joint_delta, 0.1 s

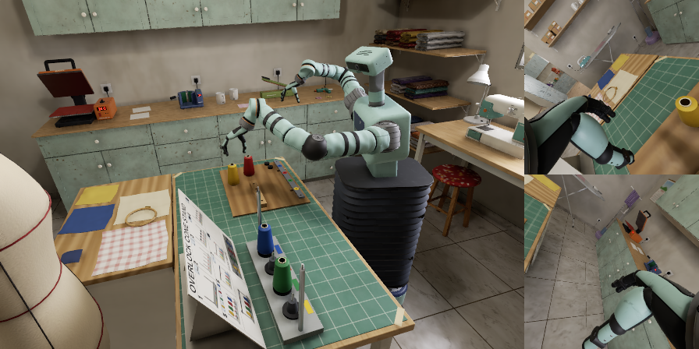R joints 140 116 -107 128 -130 103 -150, 400 -400 1141, 0 0 -100, 91 -42 0, 81, tips 13 -10 103, 18 89 104, 3 90 105. L joints 91 47 -53 77 90 -108 91, 654 180 1093, 0 1 -100, -97 -23 0, 58, tips 12 -4 104, 20 -74 105, 5 -75 105. Torso joints 231. Base. Camera 488 1316 1607, 5 -88 -48, -100 -3 -4

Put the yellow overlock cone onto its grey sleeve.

R500500500500501499500500 L506423480440448534503501t500500500i500500500m500500500 B500500500
